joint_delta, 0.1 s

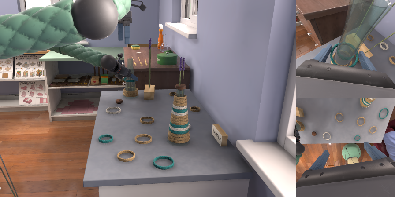R joints 104 28 -85 99 -76 99 -107, 740 -2 414, 0 0 -100, 0 -100 0, 110. L joints 76 59 -91 107 22 -75 -88, 877 425 124, 72 40 -57, 49 -87 0, 84. Torso joints 628. Base. Camera 462 -1205 574, 29 90 -33, 95 -31 0

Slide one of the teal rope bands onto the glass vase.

L478491489484475516522492 B500500500
